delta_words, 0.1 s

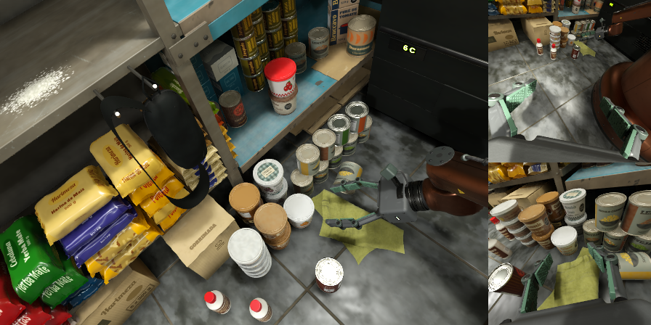R 81 741 333, -81 54 22, 26 0 96, 85. L -17 521 -333, 5 64 77, 100 2 -8, 138. Camera 839, -18 82 55, 98 21 0

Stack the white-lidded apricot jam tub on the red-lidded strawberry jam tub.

R down 7 near 6 ccw 1 L right 0
